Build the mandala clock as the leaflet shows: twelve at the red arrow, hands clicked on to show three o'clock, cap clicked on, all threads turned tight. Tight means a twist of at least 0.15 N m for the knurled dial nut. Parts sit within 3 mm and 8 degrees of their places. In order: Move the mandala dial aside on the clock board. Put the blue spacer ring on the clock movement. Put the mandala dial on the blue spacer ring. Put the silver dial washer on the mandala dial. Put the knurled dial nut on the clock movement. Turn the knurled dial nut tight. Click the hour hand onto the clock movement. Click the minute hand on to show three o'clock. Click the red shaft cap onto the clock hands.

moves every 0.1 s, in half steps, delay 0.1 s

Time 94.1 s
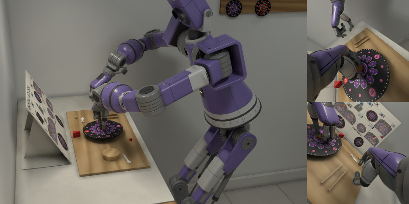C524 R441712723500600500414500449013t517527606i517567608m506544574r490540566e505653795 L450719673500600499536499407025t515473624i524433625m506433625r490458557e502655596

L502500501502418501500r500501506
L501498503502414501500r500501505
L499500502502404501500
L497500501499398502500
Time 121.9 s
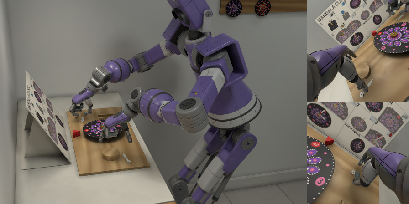C524 R421724704500600500405500470013t517527606i517567608m506544574r490540566e492677771 L467712627500600500600500500072t515512623i515394623m506456574r490460566e536653566

R502520501
R502526501
R502528501
R502524501
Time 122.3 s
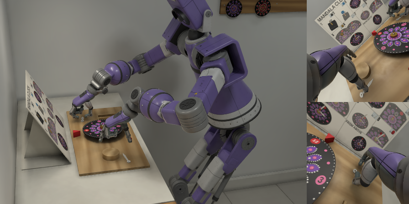C524 R422728704500600500404500471013t517527606i517567608m506544574r490540566e493678770 L467712627500600500600500500072t515512623i515394623m506456574r490460566e536653566

R502516501
R500508500
hold
hold
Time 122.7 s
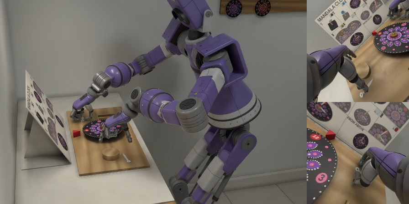C524 R422731704500600500404500471013t517527606i517567608m506544574r490540566e493679770 L467712627500600500600500500072t515512623i515394623m506456574r490460566e536653566

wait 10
Rt500505500i500495500
hold
Ri500495500
Ri500495500
Rt500501500i500495500
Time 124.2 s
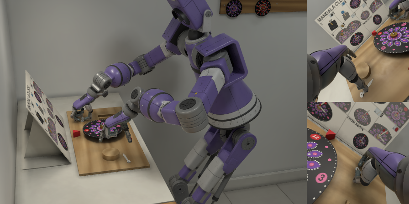C524 R422731704500600500404500471006t517532606i518562608m506544574r490540566e493679770 L467712627500600500600500500072t515512623i515394623m506456574r490460566e536653566

Rt500502500i500495500
Rt500503500i501495500
Rt500503500i501495500
Rt501500499i501498498
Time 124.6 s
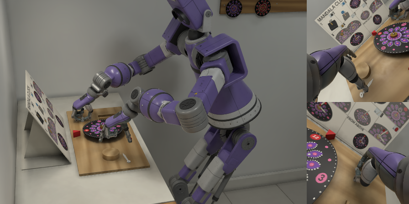C524 R422730704500600500404500471002t517534607i518557609m506544574r490540566e493679770 L467712627500600500600500500072t515512623i515394623m506456574r490460566e536653566

Rt501504497i501495496m500500498r500500498
Rt501508496i501492495m500500497r500500497
R500502500i501493497m500500497r500500497
Rt499498502i499502502m500500502r500500502
